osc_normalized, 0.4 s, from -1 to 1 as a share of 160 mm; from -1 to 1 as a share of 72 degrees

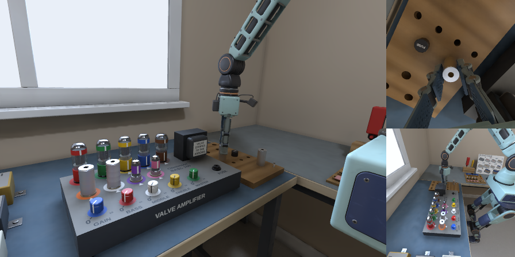R 513 -122 66, 0 1 -100, -78 62 1, 27. Base. Camera 51 382 297, 76 -60 -24, -61 -79 5

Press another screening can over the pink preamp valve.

[0.000, 0.000, 0.092, 0.000, 0.000, 0.000, 0.80, 0.000, 0.000, 0.000]
